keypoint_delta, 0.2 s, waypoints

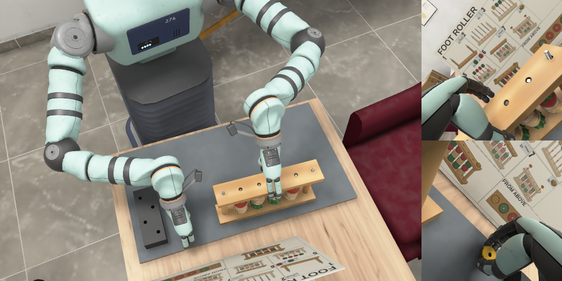R -117 1051 332, 0 100 0, 24 0 -97, 21, tips 13 23 104, 18 56 105, 3 58 105. L 93 922 419, 1 100 0, -25 0 97, 65, tips 12 -1 105, 18 -79 106, 4 -78 106. Camera 1077, -5 86 51, 100 5 0

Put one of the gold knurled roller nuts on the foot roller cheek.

R507484503503500486496500514t500507498i500495499m500496499 L499486501498499506501500497t500503500i499500500m500499500
